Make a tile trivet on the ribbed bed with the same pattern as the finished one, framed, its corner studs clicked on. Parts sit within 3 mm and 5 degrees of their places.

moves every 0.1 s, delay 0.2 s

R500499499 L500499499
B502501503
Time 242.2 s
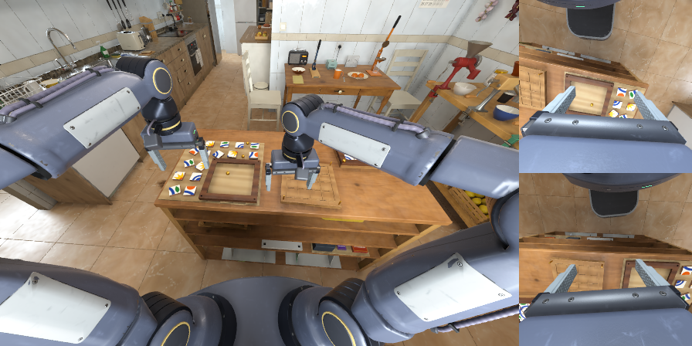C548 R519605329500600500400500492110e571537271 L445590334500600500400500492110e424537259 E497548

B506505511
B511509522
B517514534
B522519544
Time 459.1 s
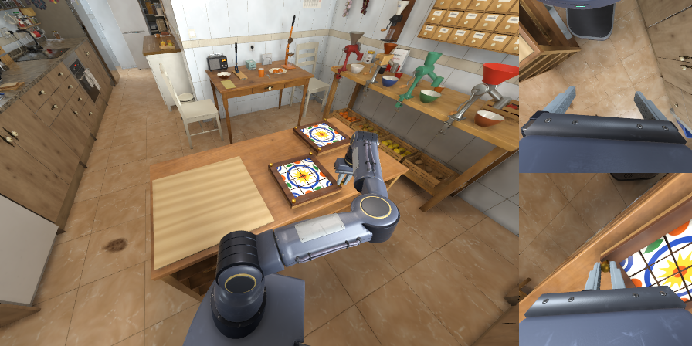C547 R590654377500600500401500514016e566596302 L385590203500600500483500402110e451537163 E421547

R497501500
R499502499
R500503499
R500504499
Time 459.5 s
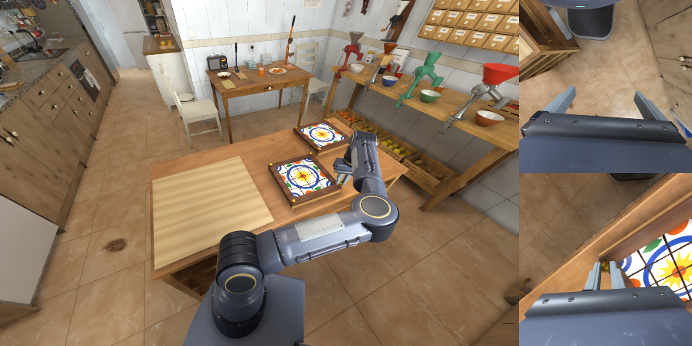C547 R589654377500600500401500514016e566596303 L385590203500600500483500402110e451537163 E421547

R499505500
R499505500
hold
hold
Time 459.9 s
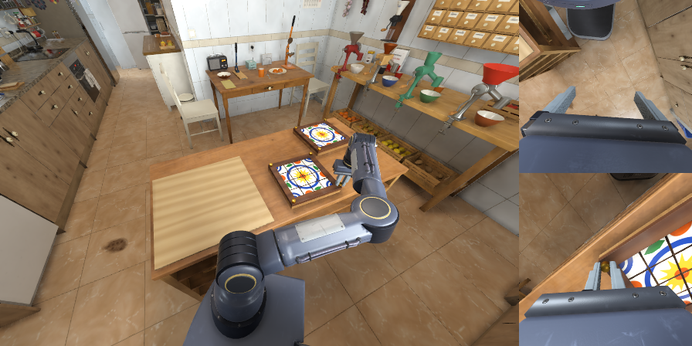C547 R589656377500600500401500514016e566597303 L385590203500600500483500402110e451537163 E421547

R500499500
hold
R500499500500500500510
R500499500500500500507
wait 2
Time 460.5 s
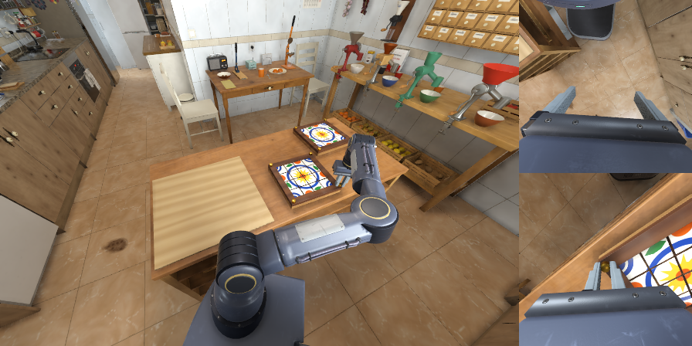C547 R589657377500600500401500514016e566598303 L385590203500600500483500402110e451537163 E421547

R499498499
R499491498
R499485498
R500489499
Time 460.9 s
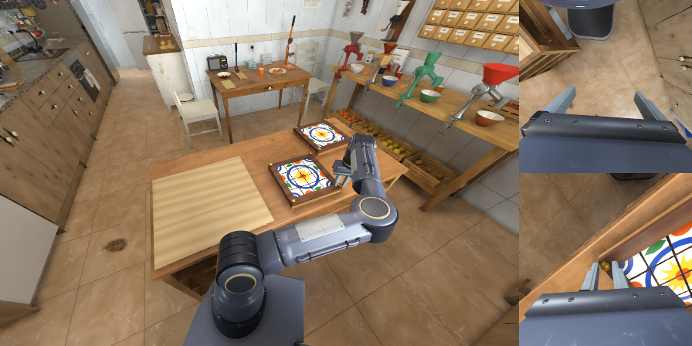C547 R589656377500600500401500514023e566598303 L385590203500600500483500402110e451537163 E421547

hold
hold
R499499499500500500477
R499499499
hold
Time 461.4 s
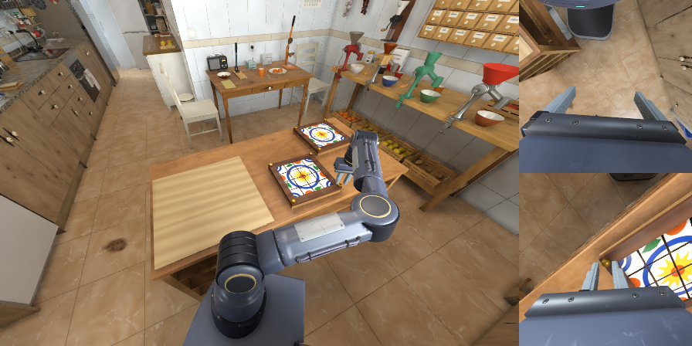C547 R589653377500600500401500514023e566596303 L385590203500600500483500402110e451537163 E421547

hold
hold
hold
R499500499
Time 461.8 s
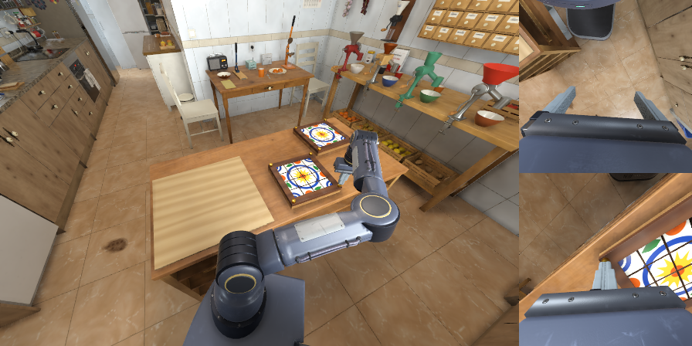C547 R589653377500600500401500514000e566596303 L385590203500600500483500402110e451537163 E421547

R499504499
R500507499
R500508500
R500508500
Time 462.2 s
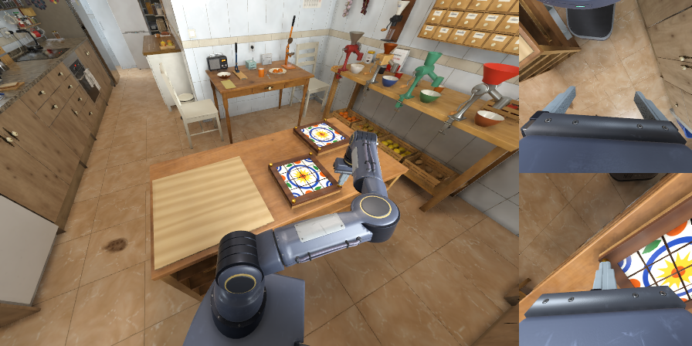C547 R589654377500600500401500514000e566596302 L385590203500600500483500402110e451537163 E421547

R500512500
R500515500
hold
hold
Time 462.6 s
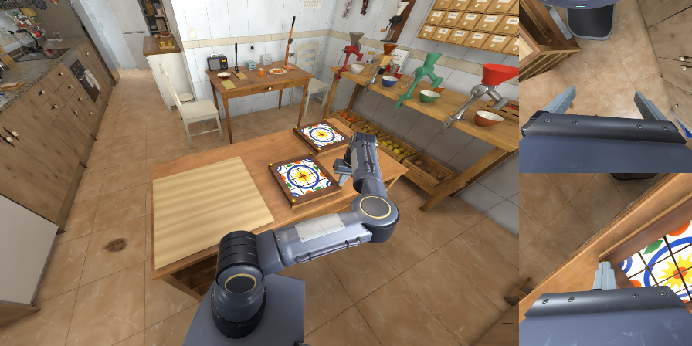C547 R589655378501600500401501514000e566597303 L385591204500600500483500402110e452537164 E421547

hold
R499505500
R499497500500499501525
R499496500
R500496499500500500500
R500498499
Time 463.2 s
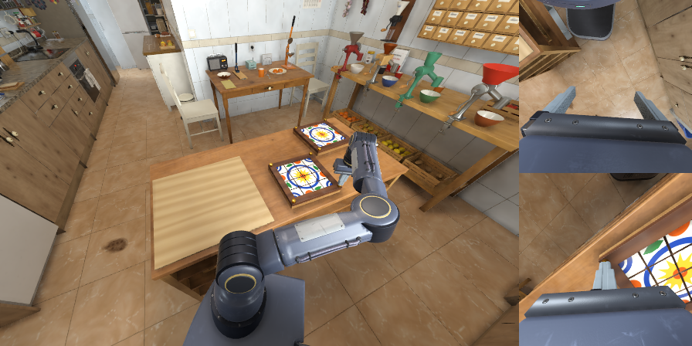C547 R589654377500600500401500513000e566596302 L385590203500600500483500402110e451537163 E421547

hold
hold
hold
R500506500
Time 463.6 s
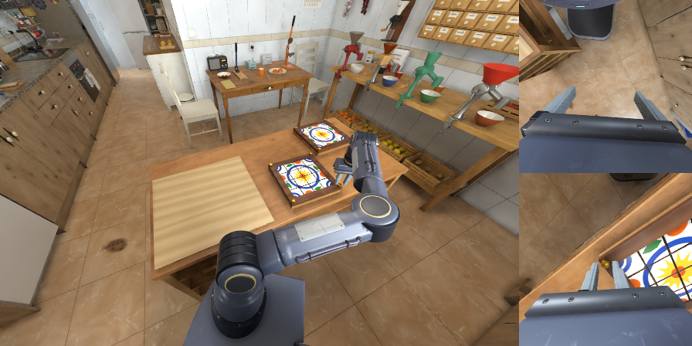C547 R589654377500600500401500513025e566596302 L385590203500600500483500402110e451537163 E421547

R500512500500500500475
R499509500
R499503500
hold
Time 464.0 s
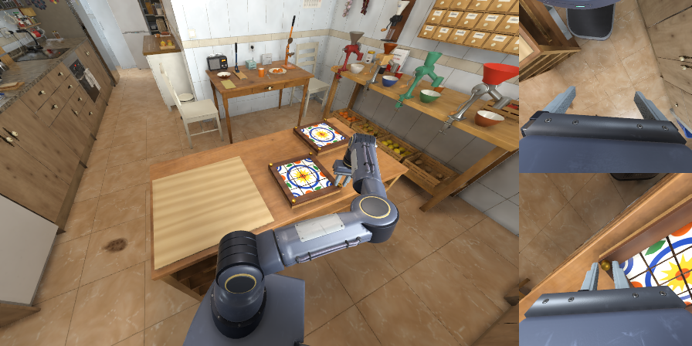C547 R589657377500600500401500513025e566597303 L385590203500600500483500402110e451537163 E421547

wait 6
R499499499
hold
hold
R499498499
R499497499
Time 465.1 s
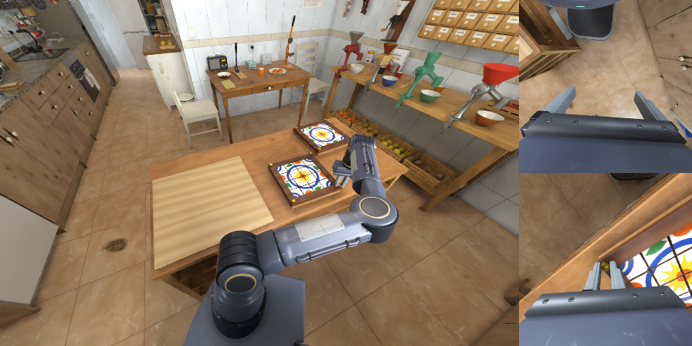C547 R589657377500600500401500513016e566597303 L385590203500600500483500402110e451537163 E421547

hold
hold
R499497499500500500512
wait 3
R499497499
hold
hold
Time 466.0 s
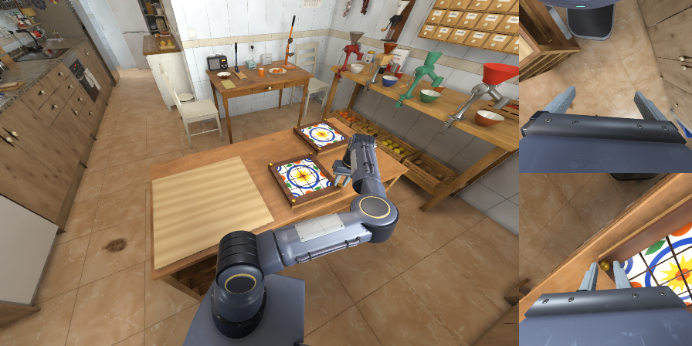C547 R589657378500600500401500513028e566597303 L385590203500600500483500402110e451537163 E421547

hold
R499483499e499496500
R498465499500500500540
R495453500500500500540
R489449502500500500540
R479451505500500500540
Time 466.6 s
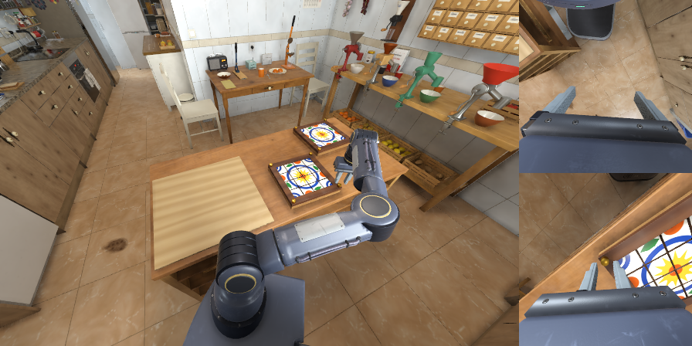C547 R588650377500600500401500513028e565595303 L385590203500600500483500402110e451537163 E421547

R467459507500500500540
R457476509500500500540
R451489511500500500540e495492503
R454497510500500500537
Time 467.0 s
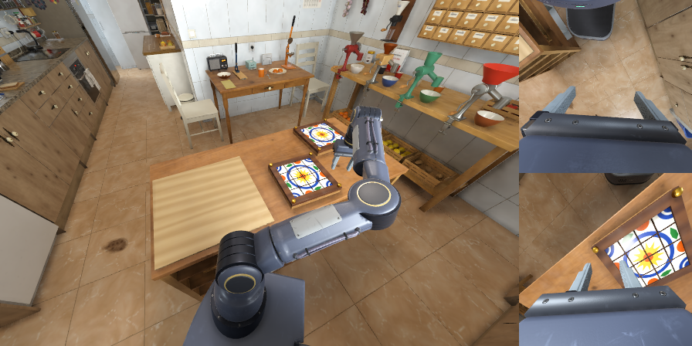C547 R580630379500600500401500513058e561584305 L385590203500600500483500402110e451537163 E421547

R463499508
R479499504
hold
hold
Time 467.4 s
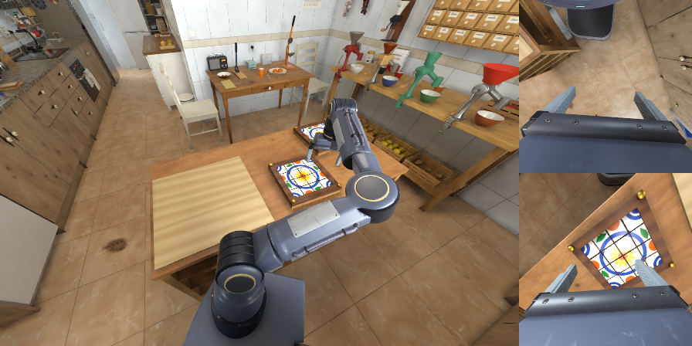C547 R561627383501600500401501513110e559580306 L385590203500600500483500402110e451537163 E421547

hold
hold
hold
hold
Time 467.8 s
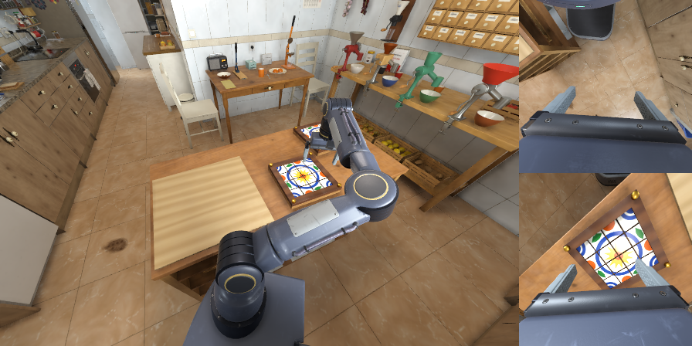C547 R559627384500600500401500513110e559580306 L385590203500600500483500402110e451537163 E421547

hold
hold
hold
hold
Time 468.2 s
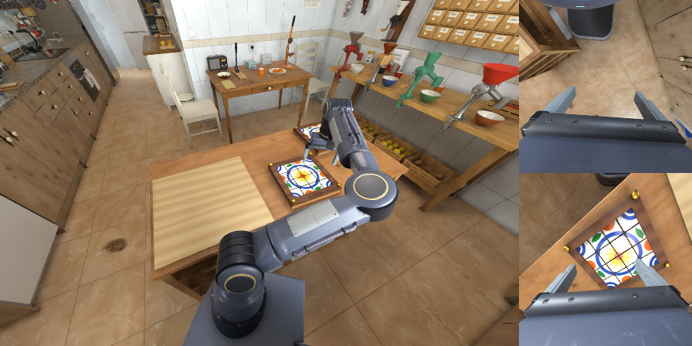C547 R559627384500600500401500513110e559580306 L385590203500600500483500402110e451537163 E421547

hold
hold
hold
hold
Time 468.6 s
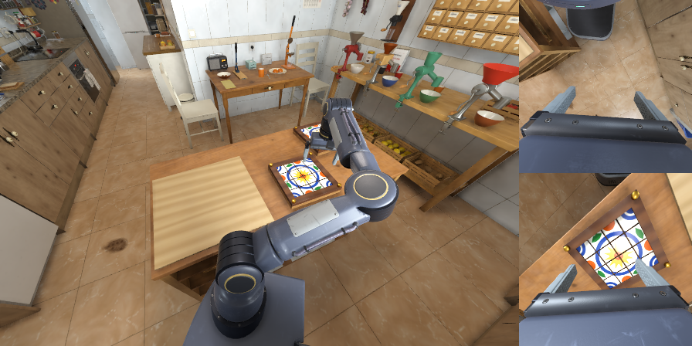C547 R559627384500600500401500513110e559580306 L385590203500600500483500402110e451537163 E421547

done
